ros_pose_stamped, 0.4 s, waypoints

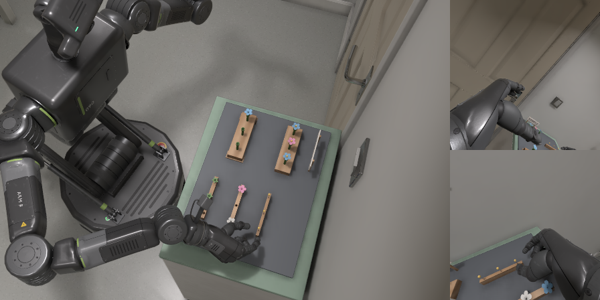R 657 -106 69, 29 71 -64, 93 -38 0, 14, tips 15 26 125, 15 68 126, 6 43 74, -10 40 66, -21 39 59. L 285 396 291, 69 -72 -9, -72 -67 -21, 96, tips 15 12 123, 21 -106 124, 4 -106 125, -13 -107 122, -28 -104 102. Base. Camera 745 -391 1240, -21 35 -92, 85 53 1
right_pose: {position: {x: 0.6573, y: -0.1056, z: 0.0690}, orientation: {x: -0.752, y: -0.506, z: -0.352, w: 0.235}}
right_gripper: {position: 0.0142}
right_thumb: {thumb_x: 0.0150, thumb_y: 0.0264, thumb_z: 0.1245}
right_index: {index_x: 0.0148, index_y: 0.0677, index_z: 0.1256}
right_middle: {middle_x: 0.0064, middle_y: 0.0435, middle_z: 0.0744}
right_ring: {ring_x: -0.0096, ring_y: 0.0400, ring_z: 0.0656}
right_little: {little_x: -0.0210, little_y: 0.0390, little_z: 0.0593}
left_pose: {position: {x: 0.2854, y: 0.3957, z: 0.2909}, orientation: {x: 0.645, y: -0.359, z: 0.646, w: 0.196}}
left_gripper: {position: 0.0960}
left_thumb: {thumb_x: 0.0150, thumb_y: 0.0120, thumb_z: 0.1231}
left_index: {index_x: 0.0211, index_y: -0.1056, index_z: 0.1242}
left_middle: {middle_x: 0.0040, middle_y: -0.1062, middle_z: 0.1253}
left_ring: {ring_x: -0.0126, ring_y: -0.1069, ring_z: 0.1215}
left_little: {little_x: -0.0282, little_y: -0.1044, little_z: 0.1022}
base: {forward: 0.0000, left: 0.0000, turn_left: 0.000}

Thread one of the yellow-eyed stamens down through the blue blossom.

right_pose: {position: {x: 0.6656, y: -0.0835, z: 0.0566}, orientation: {x: -0.752, y: -0.506, z: -0.352, w: 0.235}}
right_gripper: {position: 0.0045}
right_thumb: {thumb_x: 0.0151, thumb_y: 0.0318, thumb_z: 0.1243}
right_index: {index_x: 0.0153, index_y: 0.0602, index_z: 0.1255}
right_middle: {middle_x: 0.0064, middle_y: 0.0435, middle_z: 0.0735}
right_ring: {ring_x: -0.0096, ring_y: 0.0400, ring_z: 0.0666}
right_little: {little_x: -0.0210, little_y: 0.0390, little_z: 0.0603}
left_pose: {position: {x: 0.2857, y: 0.3960, z: 0.2907}, orientation: {x: 0.645, y: -0.359, z: 0.646, w: 0.196}}
base: {forward: 0.0000, left: -0.0001, turn_left: 0.000}
